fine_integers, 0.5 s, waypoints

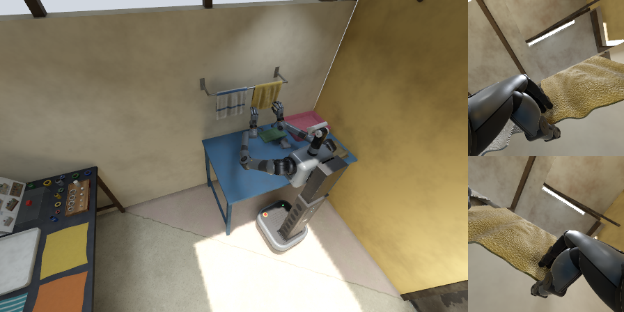R 689 -166 403, 94 4 34, -34 -1 94, 35, tips 17 3 124, 24 50 125, 6 59 125, -14 59 121. L 701 39 406, 88 -33 34, 32 -13 -94, 35, tips 17 -5 123, 24 -56 125, 6 -57 125, -14 -59 121. Base. Camera -480 945 1469, 56 -35 -75, -48 -87 5
68926,-16589,40335,9298,9709,13872,3457,1685,326,12375,2373,5014,12484,560,5851,12469,-1366,5921,12109,70128,3939,40618,-8076,11546,-16602,3511,1668,-493,12340,2425,-5567,12520,560,-5742,12497,-1366,-5913,12099,0,0,0

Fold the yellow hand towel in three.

68926,-16587,40337,9295,9711,13870,2906,1698,313,12373,2307,4780,12416,560,4896,12482,-1325,4868,12118,70128,3940,40621,-8079,11544,-16604,2659,1681,-481,12338,2307,-4771,12397,560,-4711,12434,-1324,-4959,12109,-93,0,0
